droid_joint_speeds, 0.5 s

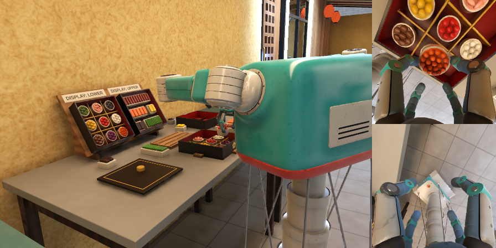R joints 78 78 -71 131 94 -83 -116, 356 -276 894, 0 -1 -100, -99 -10 0, 80, tips 0 -47 123, 47 0 123, 0 46 123, -46 0 123. L joints 86 25 -70 96 -94 93 109, 406 11 878, -1 0 -100, 93 37 -1, 61, tips 0 42 123, 40 0 123, 0 -33 122, -32 0 122. Torso joints 372. Base. Camera -535 688 1188, 87 -43 -24, -45 -89 -4

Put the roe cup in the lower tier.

[0.00, 0.00, 0.00, 0.00, 0.00, 0.00, 0.00, 0.37, 0.000, 0.000, 0.000, 0.000, 0.000, 0.000, 0.000, 0.000, 0.000, 0.000, 0.000, 0.000, 0.06, -0.39, -0.07, -0.56, -0.08, -0.09, 0.07, 0.62, 0.000, -0.015, -0.005, -0.022, 0.000, -0.007, 0.000, 0.022, -0.006, 0.022, 0.000, -0.006, 0.000, 0.000, 0.000, 0.000]
